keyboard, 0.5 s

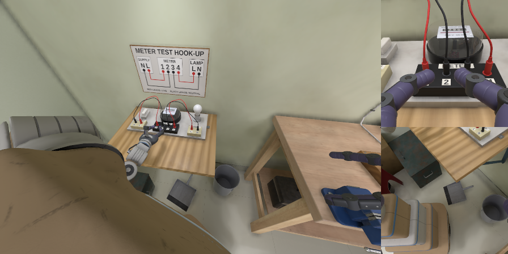R 295 248 112, -58 68 44, 71 16 69, 126, tips 0 -74 146, 0 74 147. L -198 530 517, 12 24 96, 99 0 -13, 21, tips 0 19 146, 0 -18 146. Base. Camera 648, 0 71 70, 100 0 0

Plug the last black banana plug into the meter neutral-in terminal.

L> a2 r41 s21 k9 e1 j1 x1
